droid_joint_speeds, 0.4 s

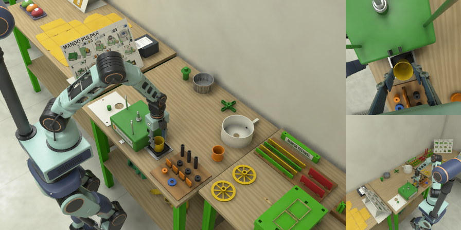R joints 49 40 31 120 -40 31 -76, 412 -157 850, 0 0 -100, 100 -3 0, 55. Torso joints 383. Base. Camera -288 -1111 2264, 44 53 -72, 77 -64 0

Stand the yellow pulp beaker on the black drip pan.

[0.00, 0.00, -0.01, 0.01, -0.01, -0.01, 0.01, 0.49, 0.000, 0.000, 0.000, 0.000]
